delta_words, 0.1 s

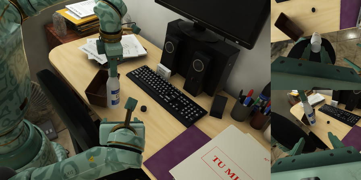R -12 521 415, -7 58 81, 100 1 8, 80. L -49 469 596, 2 100 0, 28 -1 -96, 31. Camera 769, 4 68 73, 100 -6 0

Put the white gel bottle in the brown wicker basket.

R down 1 near 1 tipaway 0 L left 17 down 7 away 48 ccw 4 close 10
